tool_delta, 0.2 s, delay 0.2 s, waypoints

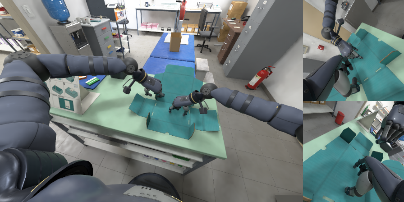R 155 517 363, 0 100 1, -96 -1 27, 44, tips 15 7 124, 16 87 126, 6 44 72, -10 41 65, -21 39 58. L 17 425 412, 7 96 26, -96 0 27, 13, tips 18 -27 106, 17 -67 108, 7 -44 74, -10 -39 64, -21 -39 58. Base. Head 16 49. Camera 534, 0 75 66, 100 0 0

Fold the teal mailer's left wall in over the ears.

R499496518503501500503t500498500i499502500m500500500r500500499l500500500 L608501483501497500501t499500500m500500499r500499501l500500502 B500500500
